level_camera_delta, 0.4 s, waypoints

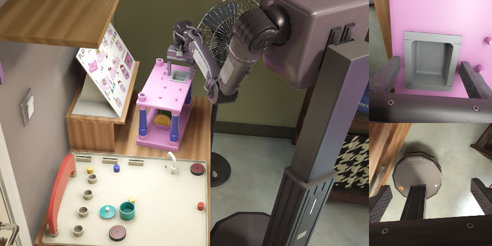R 405 775 1620, 0 100 0, 85 0 53, 110. L 50 994 1547, 0 100 0, -98 0 21, 83. Base. Camera 1995, 4 63 77, 100 -7 0

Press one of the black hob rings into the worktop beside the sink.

R500500500500500500500 L502489497500501500486 B500500500
